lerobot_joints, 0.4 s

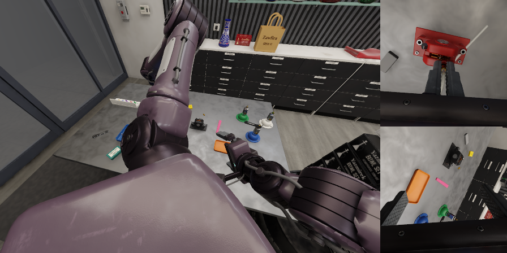R joints 123 -1 -111 120 -18 -15 -152, 284 246 216, 12 76 -64, -12 65 75, 110. L joints -47 135 -77 91 43 28 -173, 151 687 76, 0 0 -100, -88 47 0, 7. Torso joints 746. Base. Head 68 49. Camera 83 77 605, 25 61 -75, 93 -38 0
{"right_j1.pos": 122.9, "right_j2.pos": -0.8, "right_j3.pos": -110.6, "right_j4.pos": 120.4, "right_j5.pos": -17.8, "right_j6.pos": -15.2, "right_j7.pos": -151.9, "right_grip.pos": 100, "left_j1.pos": -47.3, "left_j2.pos": 135.3, "left_j3.pos": -76.5, "left_j4.pos": 91.4, "left_j5.pos": 43.2, "left_j6.pos": 27.9, "left_j7.pos": -172.7, "left_grip.pos": 6, "t1.pos": 746.3, "forward.pos": 0.0, "left.pos": 0.0, "turn_left.pos": 0.0, "pan.pos": 67.9, "tilt.pos": 48.7}

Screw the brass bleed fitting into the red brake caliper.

{"right_j1.pos": 122.9, "right_j2.pos": -0.8, "right_j3.pos": -110.6, "right_j4.pos": 120.4, "right_j5.pos": -17.8, "right_j6.pos": -15.2, "right_j7.pos": -151.9, "right_grip.pos": 100, "left_j1.pos": -47.3, "left_j2.pos": 135.2, "left_j3.pos": -76.5, "left_j4.pos": 91.3, "left_j5.pos": 43.2, "left_j6.pos": 27.9, "left_j7.pos": -172.7, "left_grip.pos": 16, "t1.pos": 746.3, "forward.pos": 0.1, "left.pos": -0.1, "turn_left.pos": 0.0, "pan.pos": 67.9, "tilt.pos": 48.7}
